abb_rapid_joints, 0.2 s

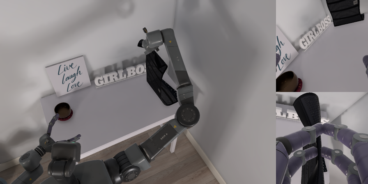R joints -13 105 33 72 -92 71 -108, 676 -681 499, 62 -30 -73, -1 -93 37, 0, tips 22 -4 176, 22 8 177, -22 3 173, -22 -16 173. L joints 15 63 -52 134 -17 1 132, 513 -44 248, 47 -88 -7, -82 -41 -39, 151, tips 22 88 176, 22 -88 176, -22 -88 176, -22 88 176. Torso joints 581. Camera -354 -99 1468, 58 -27 -77, -44 -90 -1
T_ROB_R: MoveAbsJ [-12.6,105.4,33.1,72.0,-92.4,71.3,-107.6], vmax, fine, tool0;
T_ROB_R: g_MoveTo 0.0;
T_ROB_R: Set_thumb [22.1,-4.2,176.4];
T_ROB_R: Set_index [22.1,7.9,177.1];
T_ROB_R: Set_middle [-22.1,3.0,173.2];
T_ROB_R: Set_ring [-22.1,-16.3,172.8];
T_ROB_L: MoveAbsJ [15.2,63.1,-52.2,133.6,-17.2,0.6,131.6], vmax, fine, tool0;
T_ROB_L: g_MoveTo 151.3;
T_ROB_L: Set_thumb [22.1,87.6,175.9];
T_ROB_L: Set_index [22.1,-87.7,175.8];
T_ROB_L: Set_middle [-22.1,-87.7,175.8];
T_ROB_L: Set_ring [-22.1,87.7,175.8];
Set_torso [580.6];

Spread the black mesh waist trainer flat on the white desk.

T_ROB_R: MoveAbsJ [-11.3,102.0,31.6,78.8,-93.6,72.0,-101.5], vmax, fine, tool0;
T_ROB_R: Set_thumb [22.1,26.6,156.9];
T_ROB_R: Set_index [22.1,-35.9,147.3];
T_ROB_R: Set_middle [-22.1,-30.8,150.3];
T_ROB_R: Set_ring [-22.1,16.1,155.0];
T_ROB_L: MoveAbsJ [15.0,63.0,-52.0,133.6,-17.2,0.7,131.6], vmax, fine, tool0;
